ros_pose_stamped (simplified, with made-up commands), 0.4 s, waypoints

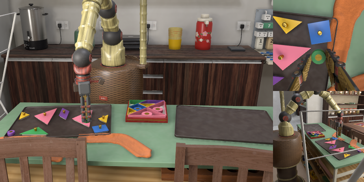R 673 158 87, 0 0 -100, 83 55 0, 37. Base. Camera 1719 811 675, -87 -33 -36, -36 93 0
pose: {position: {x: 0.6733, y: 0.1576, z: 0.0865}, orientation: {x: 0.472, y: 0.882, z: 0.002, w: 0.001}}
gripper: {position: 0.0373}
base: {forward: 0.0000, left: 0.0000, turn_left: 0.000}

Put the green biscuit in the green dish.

pose: {position: {x: 0.5350, y: 0.2035, z: 0.1062}, orientation: {x: 0.472, y: 0.881, z: 0.000, w: -0.001}}
gripper: {position: 0.0360}
